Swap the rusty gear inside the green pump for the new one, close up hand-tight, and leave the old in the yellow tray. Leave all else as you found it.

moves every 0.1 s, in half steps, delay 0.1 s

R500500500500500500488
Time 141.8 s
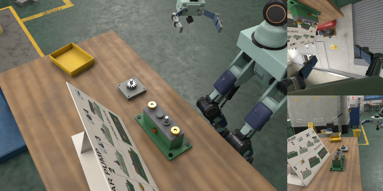C549 R550646453515507401598511515138e593570518

R495502496496496498500
R486504488491490496477
R467512475482482490500
R449520460474472483487
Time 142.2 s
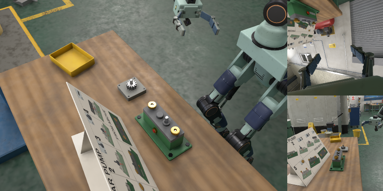C549 R547647450522499403597509522114e584576521

R432528447477464476500
R420538435488462472483
R419544429507466473500
R417546426527470475482
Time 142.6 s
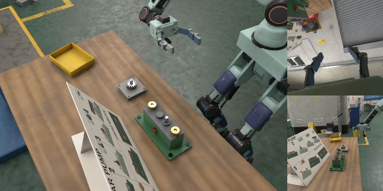C549 R530655437547484413587493548092e558603515

R421546426551476484500
R426544425577480497482
R436534431592488511500
R446522439601496522482
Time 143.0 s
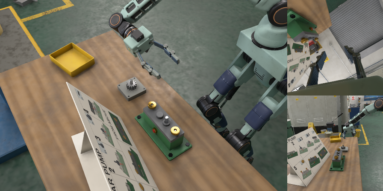C549 R515665421561525425577462551068e550609491

R459514450603506530500
R468506458602514535486
R475500466597526538500
R482498469590540542500
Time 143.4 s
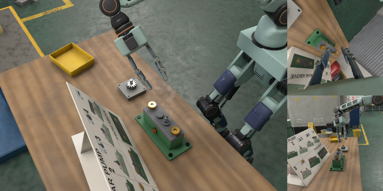C549 R508669411544582463590457510048e560595466

R490494476575550544500
R499492482559554544500
R501494490539550539500
R502494492522538529500
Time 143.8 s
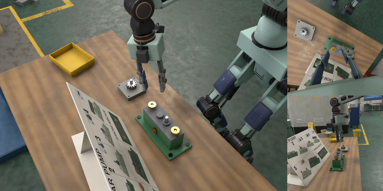C549 R507668406508600496592491463048e579581450

R501494497510522517500
R500498500504508507500
hold
hold
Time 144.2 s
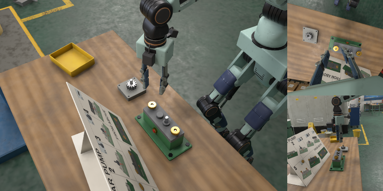C549 R508668406500600500589500454048e584578448

hold
R498512497500500500497
R495528491500500500492
R495548487
R494560485500498500500
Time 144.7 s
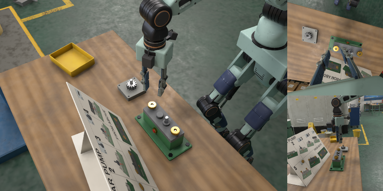C549 R507672404500600500589500454040e582581446

R494560490
R497554495
R499540498
R499526498
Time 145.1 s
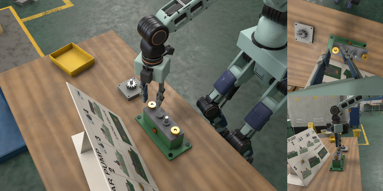C549 R506685403500600500589500454040e579585443

R500512500
hold
hold
R500500500500498500460
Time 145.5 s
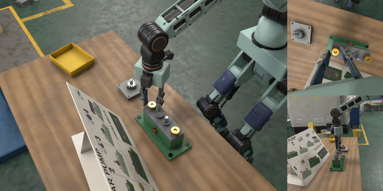C549 R506687402500600500589500454040e579585443

hold
hold
hold
hold
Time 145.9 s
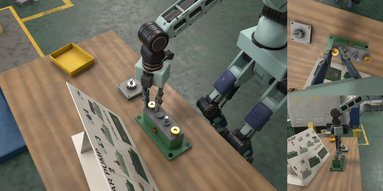C549 R506687402500600500589500455029e579585443

hold
hold
hold
R498500501500452500500
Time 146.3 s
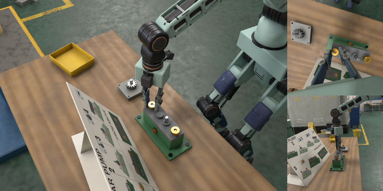C549 R506687402500600500589500455028e579585443

R498500501500404500500
R498500501501386502500
R497500502501386502500
R497500502502384499500
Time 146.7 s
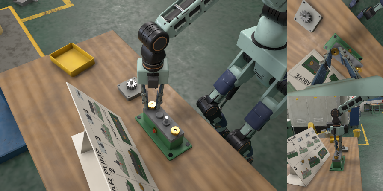C549 R507687402500600500598500522028e576585447

R497500502502386499500e481502527
R497500502500386500500
R497500502500386500500
R497500502502386499500
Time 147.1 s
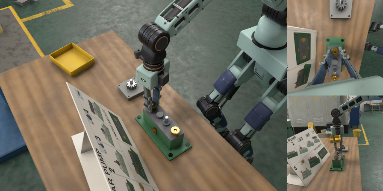C549 R507687402500600500546500589028e573585453

R495502503502388499500
R495502503502384499500
R495502503502384499500
R497502502502386499500
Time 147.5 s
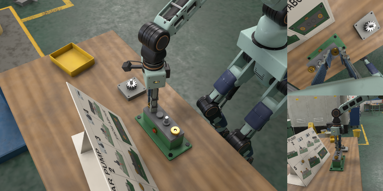C549 R507687402500600500461501592028e569586457

R497502502503386501500e480512526
R497502502503386501500
R497502502502384499500
R497502502502386499500
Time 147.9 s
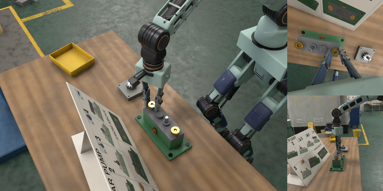C549 R507687402500600500405500530028e565588463

R497504502502386499500
R497504502502386499500
R497504502502386499500
R497504502502384496500
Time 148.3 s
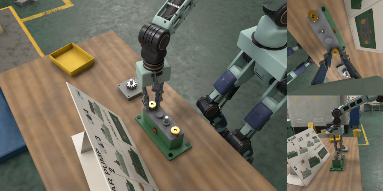C549 R506686402499600500415499447028e562591467

R498504501502384496500
R498504501503386498500e480522521
R499504503502394499500
R498504504502434499500
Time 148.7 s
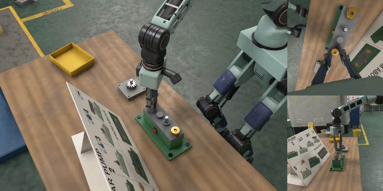C549 R506686402499600500486499401028e559594471

hold
hold
R499504503502500499500
hold
R500500500500500500500
